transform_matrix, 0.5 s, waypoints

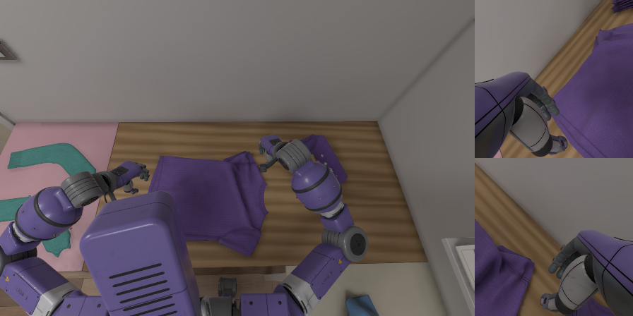R 575 -238 162, 0 0 -100, 96 26 0, 33, tips 15 23 124, 21 71 125, 4 71 125, -13 71 122. L 476 191 153, 0 0 -100, -91 42 0, 33, tips 14 -22 124, 21 -71 125, 4 -71 125, -13 -72 122. Base. Camera 190 -112 903, 46 -3 -89, -1 -100 3
right matrix: -0.263 0.965 0.000 0.575 0.965 0.263 0.005 -0.238 0.004 0.002 -1.000 0.162; gripper: 0.033; thumb: 0.015 0.023 0.124; index: 0.021 0.071 0.125; middle: 0.004 0.071 0.125; ring: -0.013 0.071 0.122
left matrix: -0.420 -0.908 0.001 0.476 -0.908 0.420 -0.003 0.191 0.002 -0.002 -1.000 0.153; gripper: 0.033; thumb: 0.014 -0.022 0.124; index: 0.021 -0.071 0.125; middle: 0.004 -0.071 0.125; ring: -0.013 -0.072 0.122
base: 0.000 0.000 0.000

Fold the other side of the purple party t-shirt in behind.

right matrix: -0.275 0.961 0.000 0.575 0.961 0.275 -0.002 -0.238 -0.002 0.000 -1.000 0.162; middle: 0.004 0.070 0.125
left matrix: -0.429 -0.903 -0.002 0.476 -0.903 0.429 -0.001 0.191 0.001 0.001 -1.000 0.153; thumb: 0.015 -0.022 0.124; index: 0.021 -0.070 0.125; middle: 0.004 -0.070 0.125
base: 0.048 0.009 0.000
